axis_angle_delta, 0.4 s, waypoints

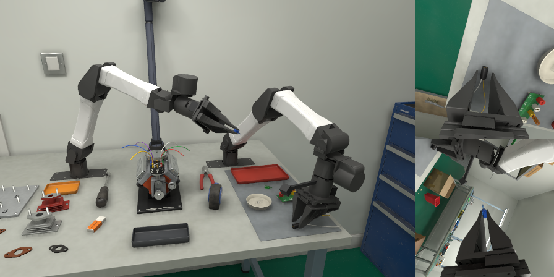R 383 223 259, 80 59 -12, -29 55 78, 9. L 508 382 20, 3 -16 -99, -99 -17 0, 29. Camera 1141 9 532, -92 17 -35, 18 98 0

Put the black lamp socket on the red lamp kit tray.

right position: 0.0 0.0 0.0; gripper: 0.4
left position: -0.2 -0.1 -0.7; rotation: -0.07 -0.31 0.95 0.2
